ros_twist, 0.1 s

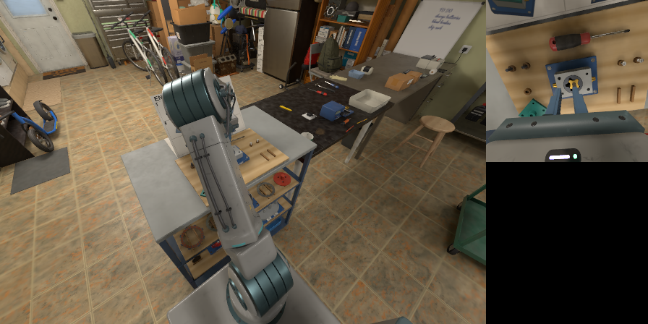R 554 -235 117, 0 0 -100, -10 -99 0, 21. Base. Camera -12 100 643, 56 -43 -70, -61 -79 0

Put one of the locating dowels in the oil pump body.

twist: {linear: {x: 0.090, y: 0.166, z: -0.034}, angular: {x: 0.00, y: -0.01, z: 0.16}}
gripper: {position: 0.021}
cmd_vel: {linear: {x: 0.000, y: 0.000}, angular: {z: 0.00}}
